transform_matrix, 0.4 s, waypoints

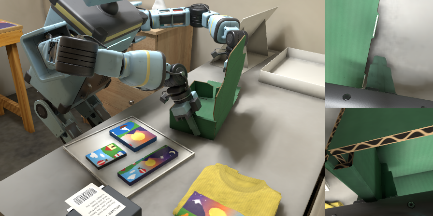R 597 -182 21, 45 7 -89, -1 100 7, 9. L 591 230 17, -1 -8 -100, -1 100 -8, 0. Base. Camera 859 -1009 591, -37 79 -49, 90 44 3
right matrix: -0.893 -0.011 0.450 0.597 0.021 0.998 0.066 -0.182 -0.450 0.068 -0.890 0.021; gripper: 0.009
left matrix: -1.000 -0.007 -0.006 0.591 -0.007 0.997 -0.081 0.230 0.007 -0.081 -0.997 0.017; gripper: 0.000
base: 0.000 0.000 0.000

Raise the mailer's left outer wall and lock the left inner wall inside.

right matrix: -0.892 -0.013 0.452 0.597 0.021 0.997 0.070 -0.184 -0.451 0.072 -0.889 0.017; gripper: 0.000
left matrix: -1.000 -0.008 -0.006 0.591 -0.005 0.953 -0.303 0.216 0.008 -0.303 -0.953 0.029
